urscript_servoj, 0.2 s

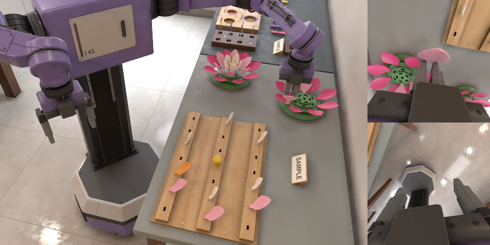R joints 152 48 41 119 -28 -92 77, 421 -212 234, 0 0 -100, 0 -100 0, 94. L joints 96 70 86 85 -51 -114 8, 525 448 141, -2 1 -100, -70 -71 0, 11. Torso joints 698. Base. Camera 1067 -276 840, -61 37 -70, 51 86 1
servoj([2.6461, 0.8353, 0.7180, 2.0729, -0.4901, -1.6079, 1.3466]) # right
rq_move(0) # right
servoj([1.6681, 1.2148, 1.5083, 1.4880, -0.8929, -1.9819, 0.1460]) # left
rq_move(225) # left
set_torso([0.698])
set_base([0.000, 0.000, 0.0000])

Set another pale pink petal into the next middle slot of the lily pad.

servoj([2.6454, 0.8342, 0.7181, 2.0726, -0.4905, -1.6076, 1.3468]) # right
servoj([1.6420, 1.3157, 1.5448, 1.4690, -0.9156, -1.9813, -0.4884]) # left
rq_move(236) # left
set_base([0.000, 0.000, 0.0001])
